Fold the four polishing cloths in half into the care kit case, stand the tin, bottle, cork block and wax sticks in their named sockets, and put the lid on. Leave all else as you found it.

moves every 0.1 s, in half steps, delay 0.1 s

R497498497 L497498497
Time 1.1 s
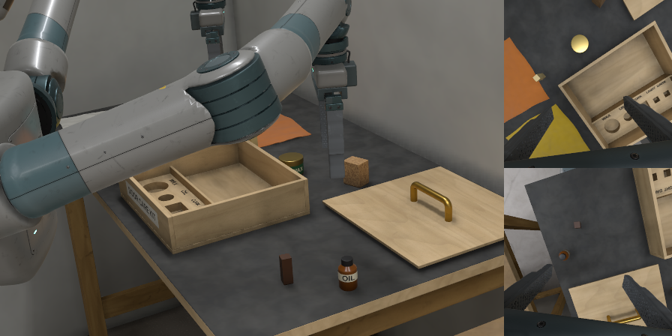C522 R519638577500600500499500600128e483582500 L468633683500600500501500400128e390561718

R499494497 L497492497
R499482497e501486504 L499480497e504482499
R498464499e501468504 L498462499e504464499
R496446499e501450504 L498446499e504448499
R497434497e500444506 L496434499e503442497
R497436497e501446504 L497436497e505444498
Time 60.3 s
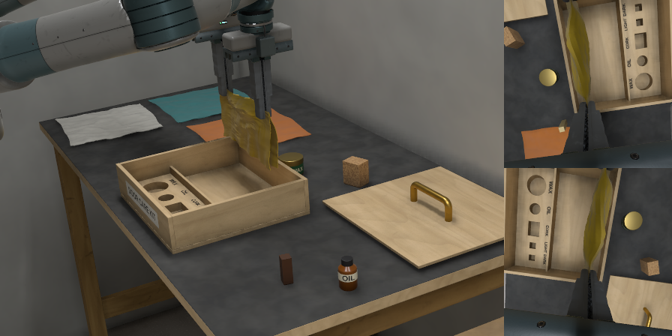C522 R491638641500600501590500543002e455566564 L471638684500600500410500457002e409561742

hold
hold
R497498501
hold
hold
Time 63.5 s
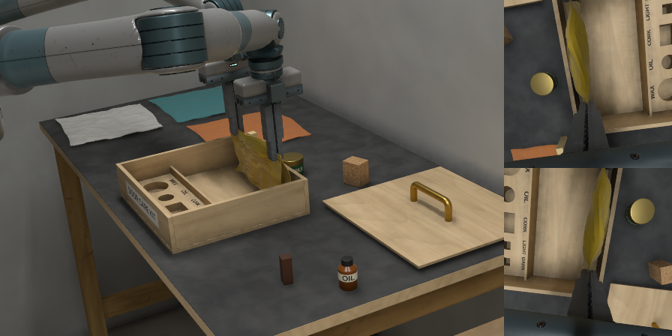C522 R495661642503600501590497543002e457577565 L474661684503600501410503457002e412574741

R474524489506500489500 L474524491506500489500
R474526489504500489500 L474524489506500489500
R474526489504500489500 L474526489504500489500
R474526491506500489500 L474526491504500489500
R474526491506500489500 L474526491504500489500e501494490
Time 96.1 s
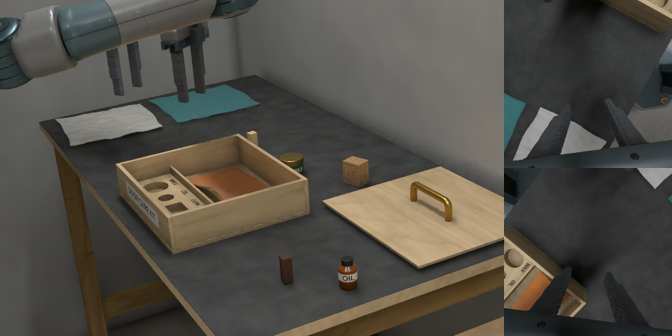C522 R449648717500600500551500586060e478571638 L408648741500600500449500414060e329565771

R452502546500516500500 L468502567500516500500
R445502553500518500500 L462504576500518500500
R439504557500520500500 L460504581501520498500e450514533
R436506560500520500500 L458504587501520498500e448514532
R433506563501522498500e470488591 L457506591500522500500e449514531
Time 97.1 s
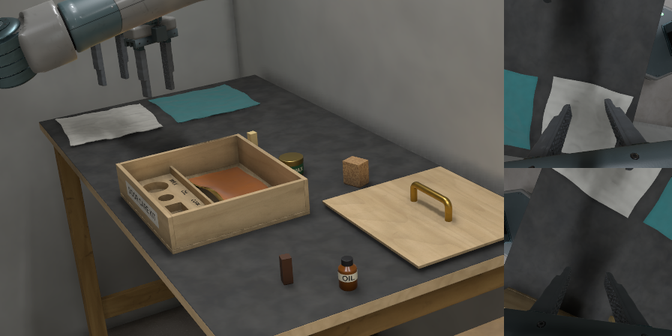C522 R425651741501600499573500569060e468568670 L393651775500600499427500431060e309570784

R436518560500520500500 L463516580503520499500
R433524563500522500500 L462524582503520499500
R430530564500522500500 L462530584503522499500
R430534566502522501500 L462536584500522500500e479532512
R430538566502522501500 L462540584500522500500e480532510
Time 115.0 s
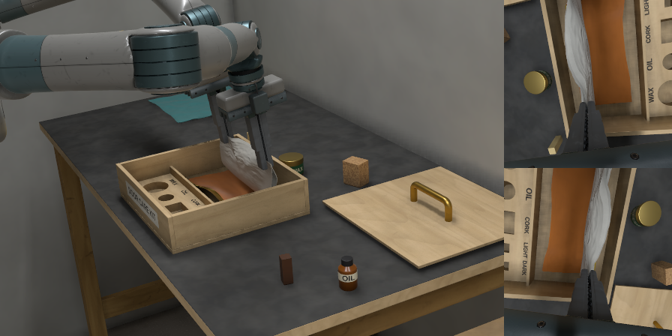C522 R489665640512599506589487544002e455582557 L469665682512599506411513457002e413572745

R474528491506500489500 L472526490505502491500e503496486
R472526488506500489500 L472526490506502489500
R472526490504500489500 L472526488506500489500
R472524488504500489500 L472526488504500489500
R474524491504500489500 L472524488504500489500
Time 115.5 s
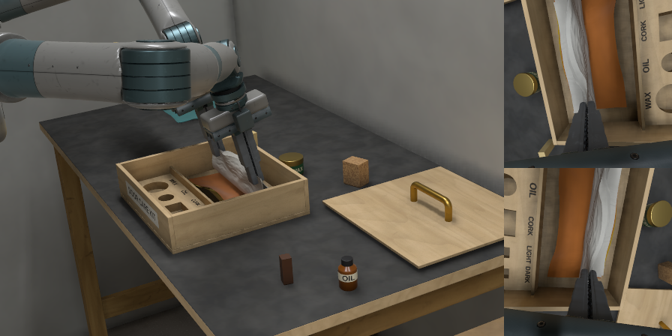C522 R484671637520598510588478543002e452585550 L463671680520598510412522458002e413571743

R474522491506500489500 L472524490504500489500
R470522489505500491500 L472522490506500489500
R471522487506500489500 L471522487506500489500
R471522487506500489500 L471522487506500489500
R472520488504500489500 L470520489506500489500
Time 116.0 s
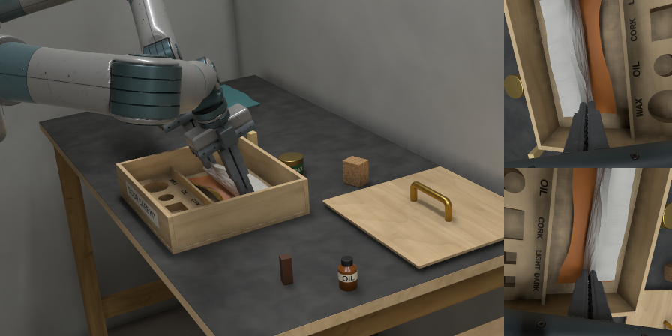C522 R479676634527595513586470541002e448589545 L458676677527595513414530459002e414571739

R474518489503500491500 L474516491503500491500
R476514491503500492500 L477514492503500492500
R480510495503500492500 L481512493502500494500
R486506497
hold
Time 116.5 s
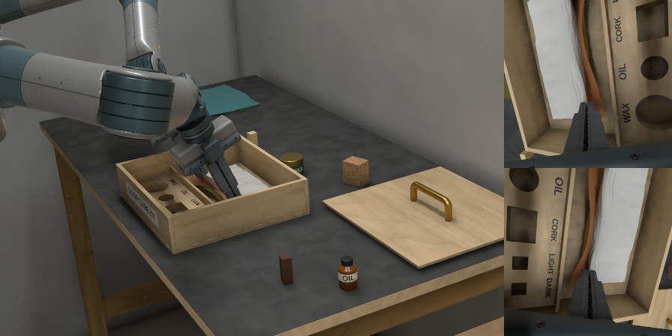C522 R474680632533593516584463541002e445593541 L453680675533593516416537460002e415572735

L496498501501500498500
hold
hold
hold
R498496499500500500510 L498498499500500500510
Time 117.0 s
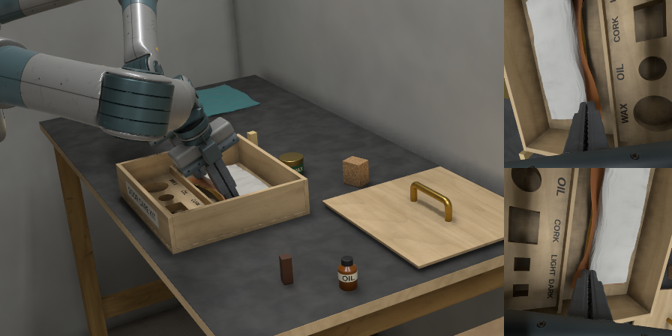C522 R473680632534593516583463541002e444593540 L453680675534593516416537460002e415573735

R497496501500500500506 L497498501500500500506
hold
R497498501 L497498501
R497498501500500500509 L497498501500500500509
hold
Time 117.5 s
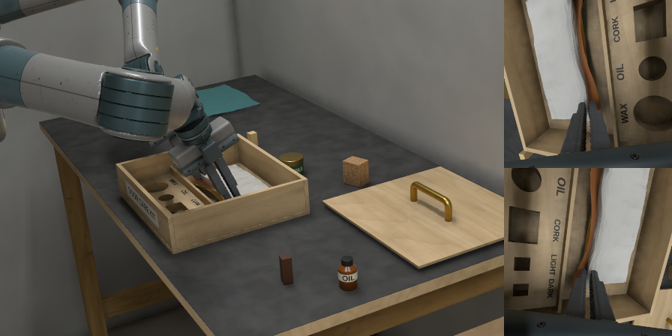C522 R474680632534593516583463541007e444593540 L453680675534593516416537460007e415573735

hold
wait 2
R496494499 L496494501
R492490497 L492490497
R489482496 L489482496e498484493
R485476495501500498503 L485476495501500498503
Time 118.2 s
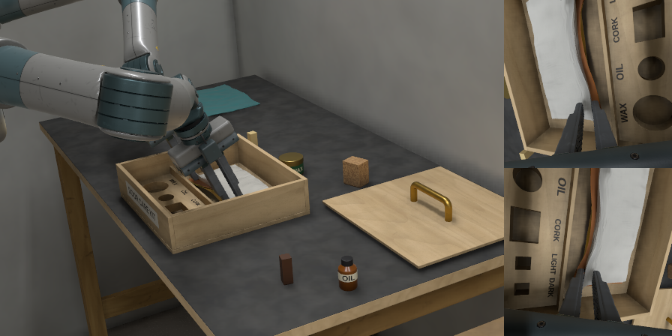C522 R473680632533593516584463541016e444593540 L452680675533593516416537460016e415572735

R485470495 L485472495
R487468495500500500503 L487468495500500500505
R490464499499500504500e499480497 L490462499499500504500e497492501
R495458502497500508504 L495458502497500508504e493478514
R497452503494500511500 L497452503494500511500
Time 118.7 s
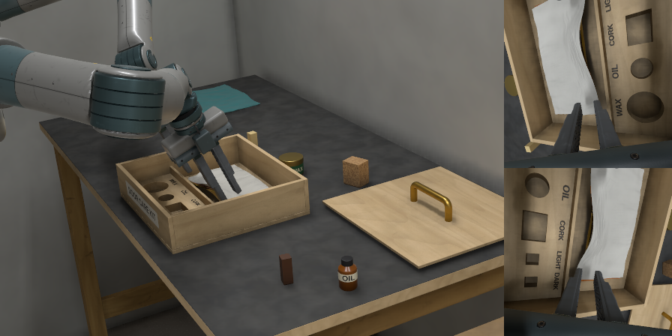C522 R471673631533593516584463541026e442591538 L450673673533593516416537460026e414568734

R499446504493500514504 L498448506491500514504
R496444505491500518500 L497446503490500517500
R497446508491500520507 L498446506491500520507
R500446513489500519500 L500446511491500520500
R503448520489500519508 L503448520491500520508
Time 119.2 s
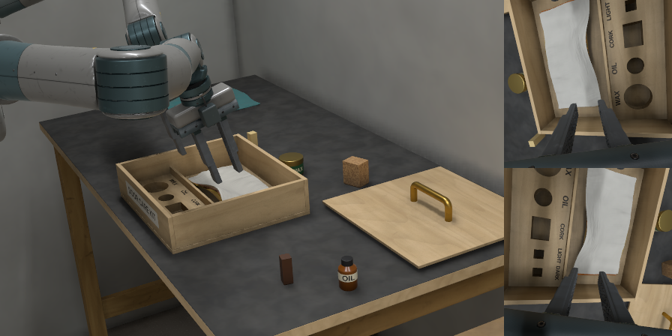C522 R471662632522597511587476542037e444585541 L450662674522597510413524458037e412563741

R508446532491500520500 L509448533491500520500
R512448543491500520507e541460563 L512448543491500520507
R515448548491500518500 L515450548491500518500
R517452548490500517508 L514454550491500518508
R512460543493500514500 L512460543493500514500
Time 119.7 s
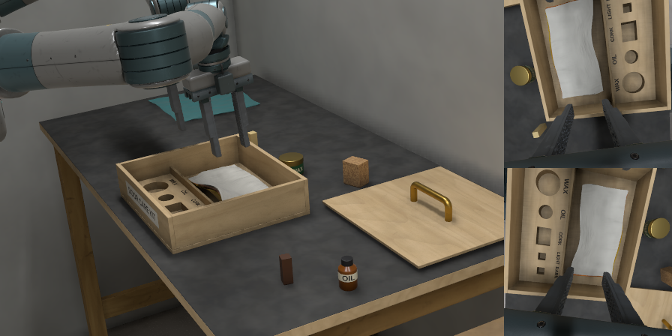C522 R474652639507600504590492544060e452577552 L453652682507600503410508457060e409562751

R509468535493500513500 L509468533493500513500e493502521
R503480520 L505480521
R500488511
hold
hold
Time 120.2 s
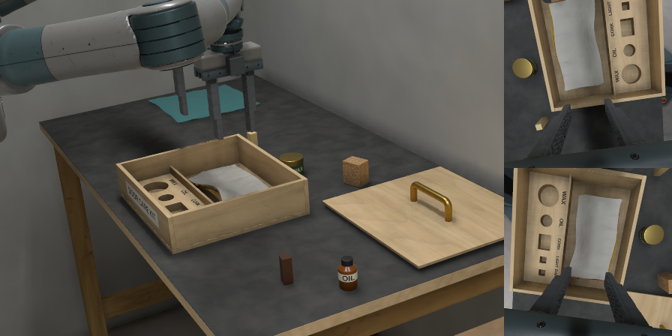C522 R476647645500600500590500544060e457573562 L455647687500600500410500457060e407562756

hold
R497498501 B500500501
B504502509
B511505524
B520508542
B526511557
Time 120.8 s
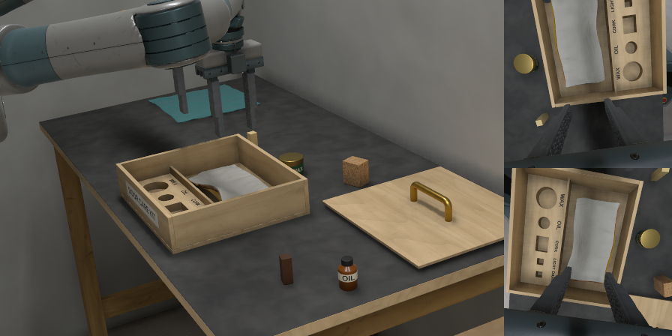C522 R477646649500600501589499546060e461573567 L455646692500600500411501454060e405562760

B530514566
B532515570
B531515568
B527513561
B521510549
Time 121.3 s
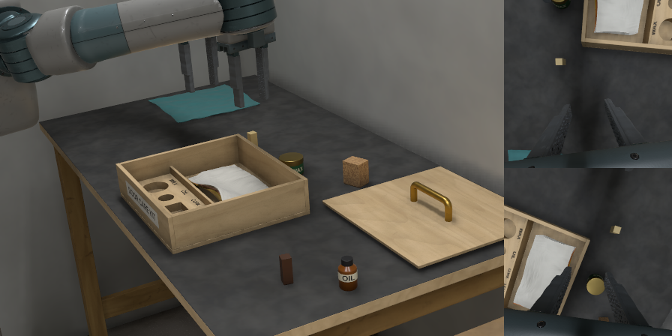C522 R484647700500600500576500565060e487573615 L454647736500600500424500435060e389562789

B514506533
B506503515
hold
hold
hold
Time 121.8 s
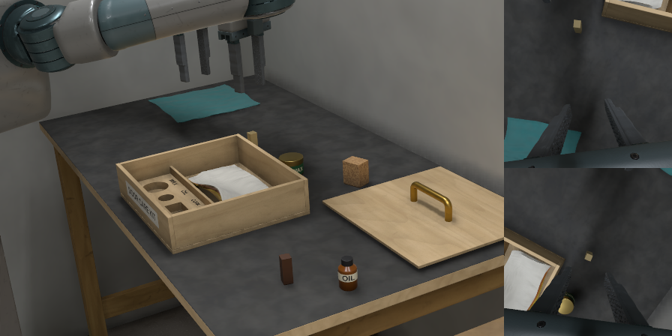C522 R483647721500600500569500572060e495573637 L449647754500600500431500428060e380561801

hold
hold
hold
hold
hold
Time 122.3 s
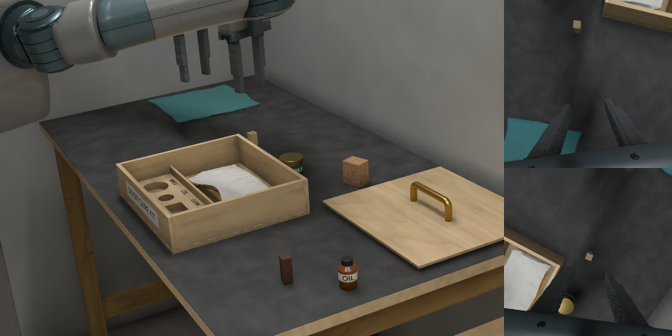C522 R483647721500600500569500572060e495573637 L449647754500600500431500428060e380562801

hold
hold
hold
R494498517500502500500 L498500518500502500500
R493500531500504500500 L497500537500504500500
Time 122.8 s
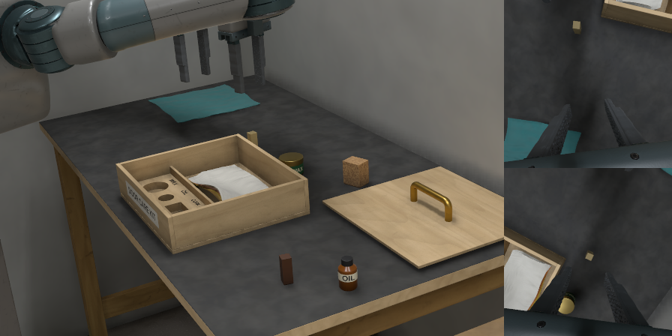C522 R483647721500600500569500572060e495573637 L449647754500600500431500428060e380562801

R490500552500506500500 L498502559500506500500
R492502563500508500500 L498502571500508500500
R491502573500508500500 L499502580500508500500
R490504577500510500500 L499502587500508500500
R488502583501510498500 L499502593500510500500e472514530
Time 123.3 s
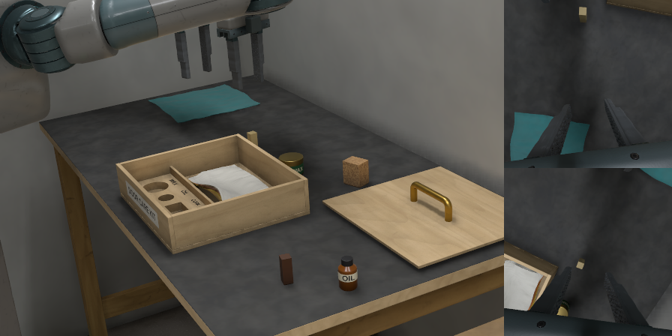C522 R482647731500600500572500569060e495572647 L449647765500600500428500431060e376564806

R486502586501510498500 L497504599500510500500
R484502592501510498500 L497504603501512498500
R482504591500512500500e485496595 L495506604501510498500
R480506593500512500500 L495506604501512498500
R479506590501512498500 L493506602502512501500
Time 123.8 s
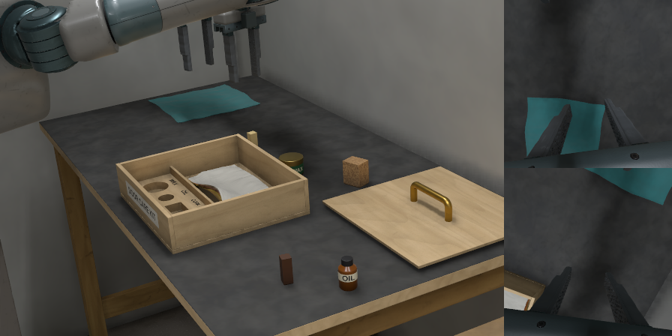C522 R480648750500600499577501563060e493572667 L449649786500600499422500437060e369568813

R474506586503510499500 L490506598502512501500
R469508582503510499500 L486508593502510501500e481520519
R465512579502512501500 L482510591501510498500e480518520
R461516580500512500500 L480516593501510498500e478520520
R458524583501512498500 L477524596500512500500
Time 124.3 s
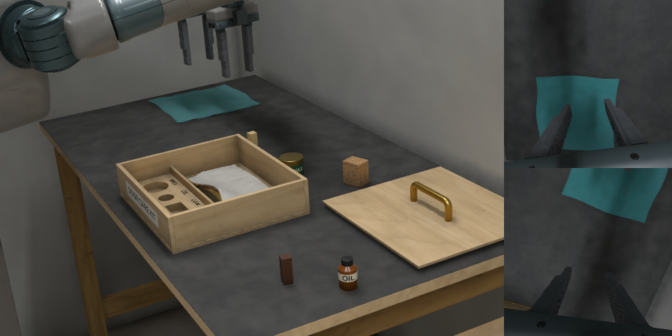C522 R474651769500600499582501557060e488572685 L447651808500600500417500444060e363571818

R454530588501512498500 L475532599500512500500
R453538590503512499500 L473538599500512500500
R455542590502512501500 L473542601503512499500
R456544588503512499500 L472544596503512499500
R458546583501512498500 L472544592503512499500e492538510
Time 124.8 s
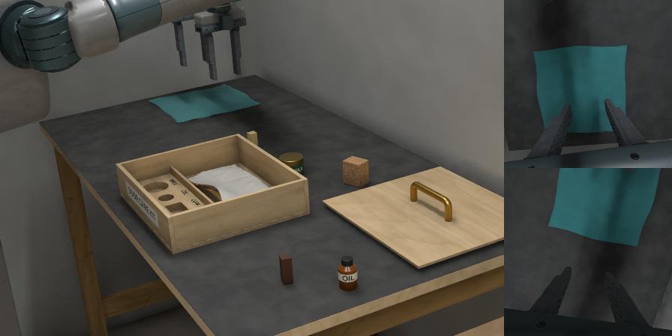C522 R465658788500600499587501549060e480577705 L442658829500600499413499451060e358578823

R461542575501512498500 L474542584500512500500e497536503
R463540568502510501500 L478538575502510501500
R470532555502508501500 L480532561502508501500
R476524543503506499500 L486524546503506499500
R486512527 L490514528
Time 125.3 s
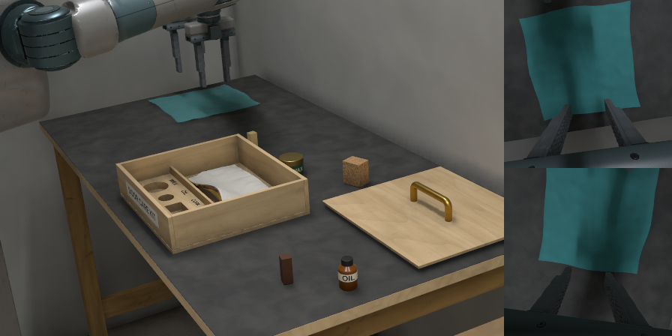C522 R457667804499600499591501541060e468585721 L437667847500600499409499459060e356585825

hold
hold
hold
hold
hold
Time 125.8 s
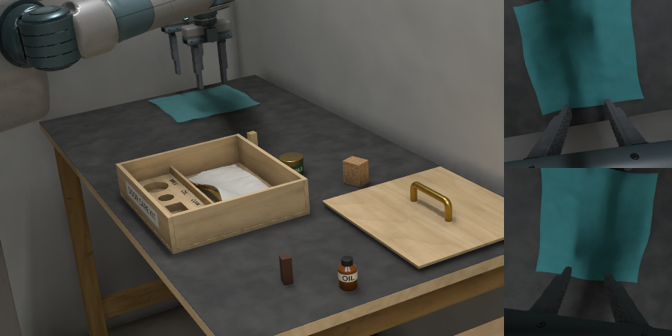C522 R455669808500600500592500540060e465586724 L436669851500600500408500460060e355587825

hold
R499498496 L499496496
R502498494 L502496494
L503496492
hold
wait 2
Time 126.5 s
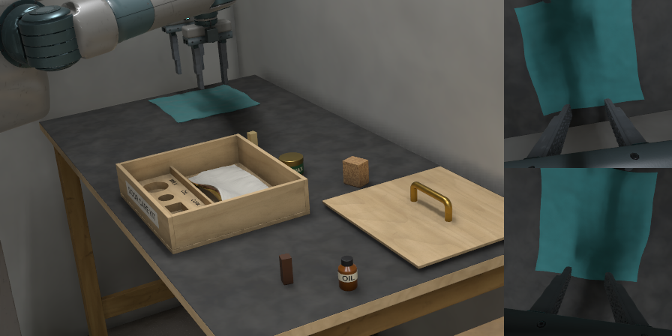C522 R455669808500600500592500540060e466586724 L436669851500600500408500460060e355587825

R499510497 L497508497
R499522496500498500500 L498522495
R502536494 L496536494500498500500
R504544495500496500500 L498544493500496500500
R504548495 L496548492
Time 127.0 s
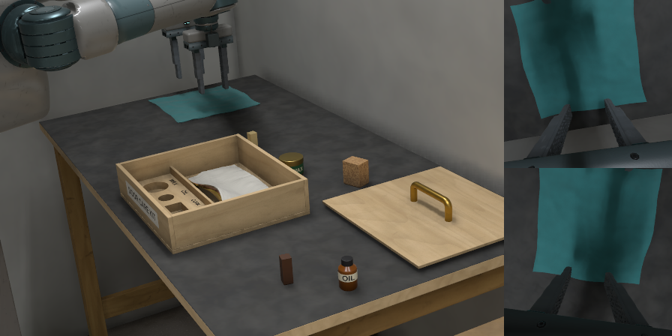C522 R456673807500600500591500541060e466588724 L436673851500600500409500460060e355589825

R502550494 L496550492e513530492
R500546494500498500500 L498546493500498500500
R499542496 L498542493
R499534496 L499534496
R501528498 L499528497
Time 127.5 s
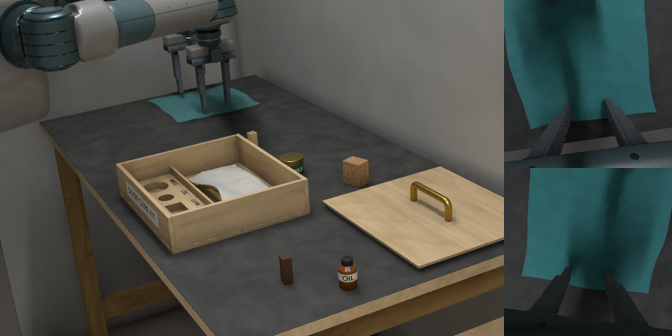C522 R456684807500600499591500542060e465595724 L436684850500600499409500458060e356595824

R499520497 L499520497
R499516497 L497514497
hold
hold
L499502497
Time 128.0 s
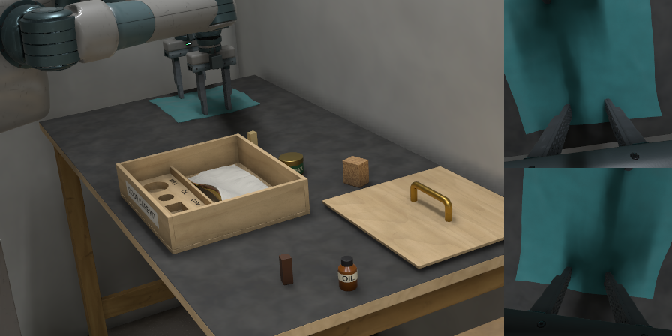C522 R456688807500600500591500542060e465598725 L436688850500600500409500458060e357598824

hold
hold
R499502497500500500495 L499502497500500500495
hold
hold
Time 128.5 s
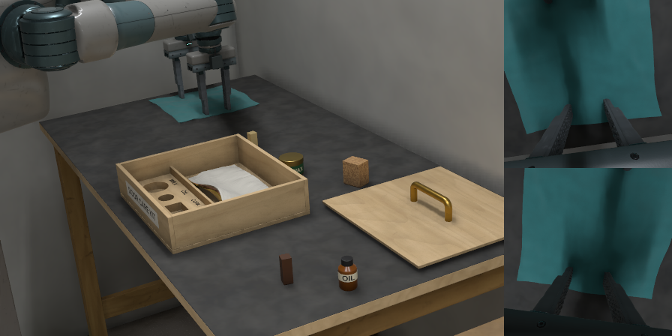C522 R456688807500600500591500542055e464598725 L436688850500600500409500458056e357598824

hold
R499502497500500500497 L499502497500500500497
L499502497500500500497
R501502496502500501495 L499502497500500500495
hold
hold
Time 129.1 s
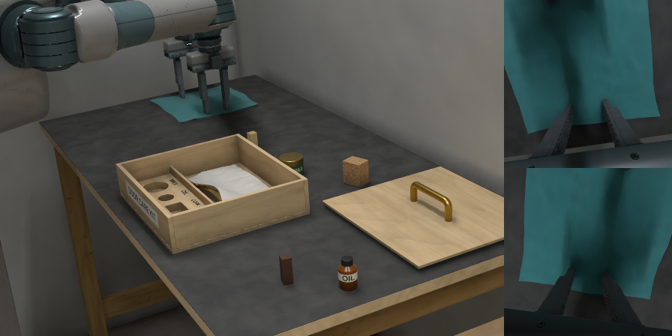C522 R456688807500600500590500543049e464598725 L436688850500600500409500458049e357598824

R501502498500500500500
R501502498500500500497 L499502497500500500497
hold
hold
R499502497500500500496 L497502497500500500495
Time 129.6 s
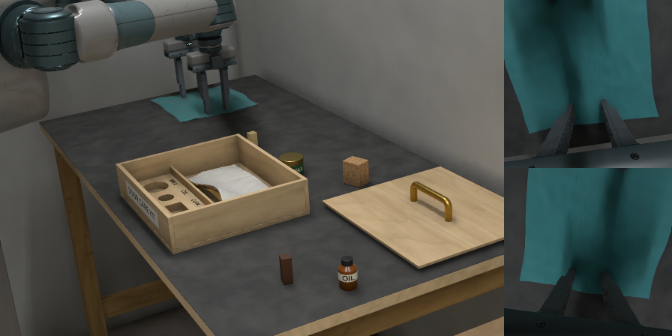C522 R456688807500600500590500543046e465598725 L436688850500600500409500458046e357598824

hold
hold
hold
R499502496500500500496 L499502497500500500497
hold
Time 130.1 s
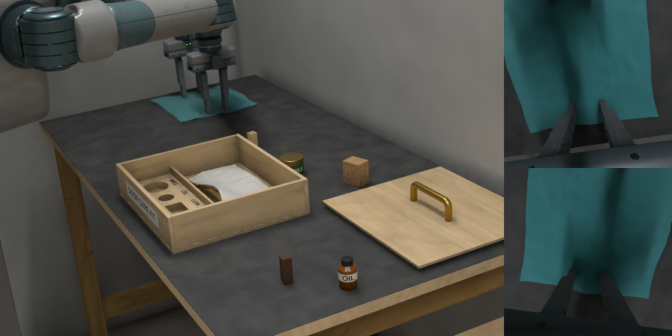C522 R456688807500600500590500543042e465598725 L436688850500600500409500458042e357598824

R499502496500500500496 L499502497500500500495
hold
R499502497500500500496 L499502497500500500497
hold
R499502497500500500496 L499502497500500500495
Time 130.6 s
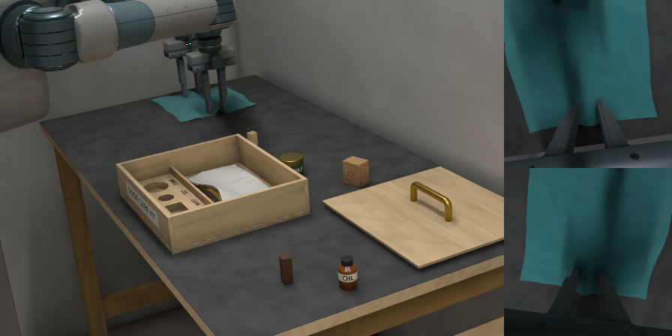C522 R456688807500600500590500543032e465598725 L436688850500600500409500458032e357598824

hold
R501502498500500500496 L499502497500500500497
hold
R501502498500500500496 L499502497500500500495
hold
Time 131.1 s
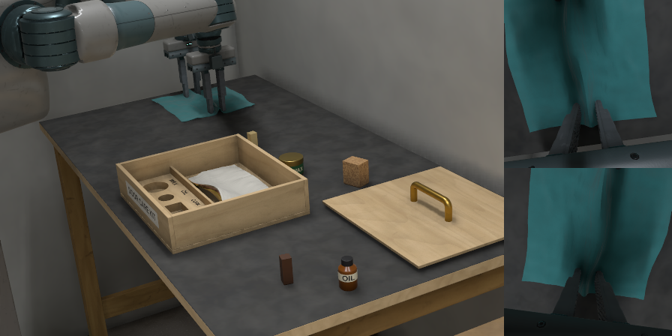C522 R456688807500600500590500543025e464598725 L436688850500600500409500458025e357598824

R499502496500502500496 L499502497500500500497
hold
hold
hold
R499502497500500500496 L499502497498500499495
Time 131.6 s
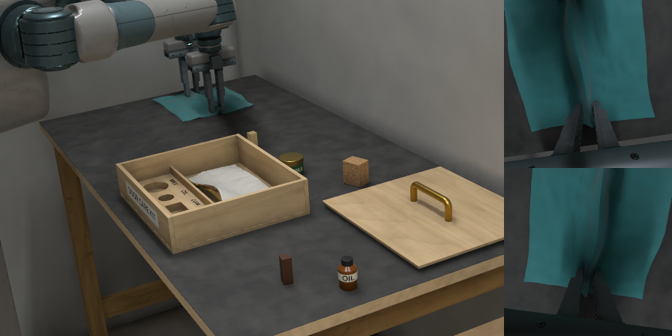C522 R456688807500600500591500542018e465598725 L436688850500600500409500458019e357598824

hold
hold
L499502497500500500500
R501502498500500500496 L499502497500500500497
hold
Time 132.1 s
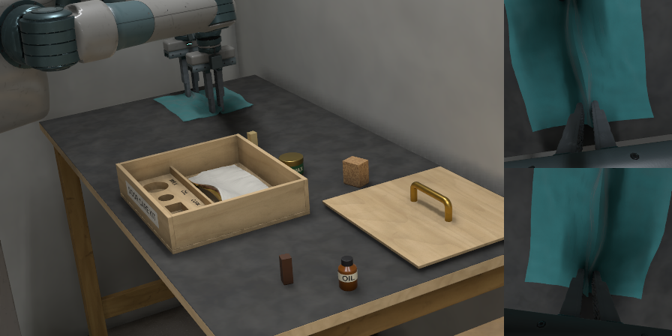C522 R456688807501600500591500542014e464598725 L436688850500600500409500457014e357598824

R499502496502500501497 L499502497500500500496
hold
hold
R501502498
hold
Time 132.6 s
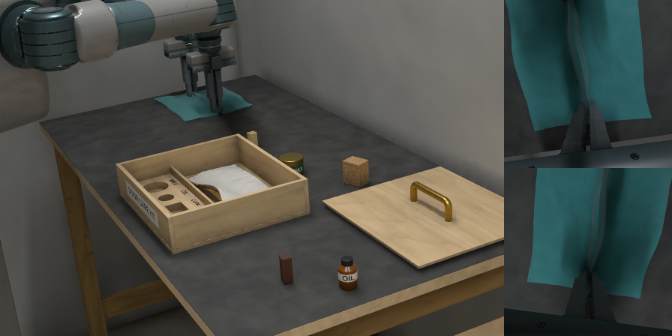C522 R456688807500600500591499542007e465598724 L436688850500600500410500457007e357598824

R501502498500500500497 L497502497500500500497
hold
R501502498500500500504 L497502497500500500504
hold
R501502498500500500495 L499502497500500500495
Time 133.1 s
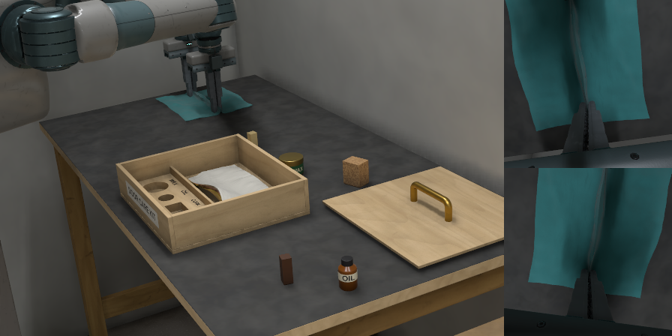C522 R456688807500600500591500542003e465598725 L436688850500600500410500457003e357598824

hold
hold
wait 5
R501490496 L499490497
R501480496 L499480497
R501466498 L499466497
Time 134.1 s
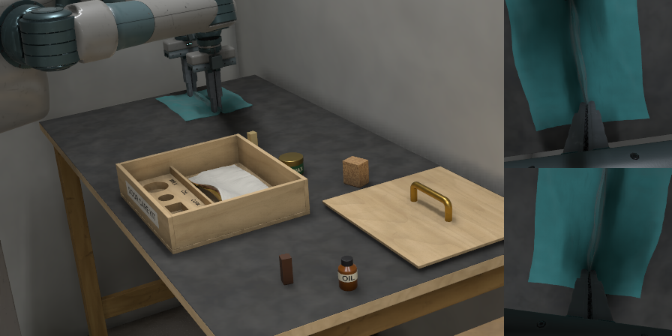C522 R456688807500600500591500542002e465598725 L436688850500600500410500457002e357598824

R497454497 L498454495
R497448497e496470505 L498446495e502490501
R498444495 L498444495e507470498
R499442497 L498442499
R499442497 L498440499
